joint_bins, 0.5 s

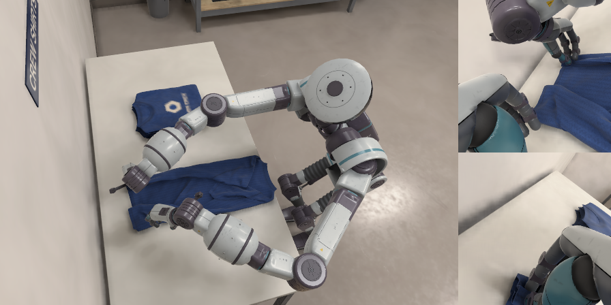R joints 127 6 -100 43 -113 104 -59, 978 -102 32, 0 0 -100, 6 -100 0, 0, tips 22 50 152, 30 69 154, 6 68 153. L joints 119 45 -75 90 80 -64 9, 875 164 123, 0 0 -100, -81 58 0, 40, tips 21 -28 153, 30 -88 155, 6 -88 155. Torso joints 290. Base. Camera 885 800 1509, -21 -53 -82, -96 29 6

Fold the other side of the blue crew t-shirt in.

127 127 128 128 128 128 129 21 127 109 134 129 141 131 127 135 131 128 128 128 128 128 128 128 85 128 128 128 128 128 128 128 128 128 128 128 128 128
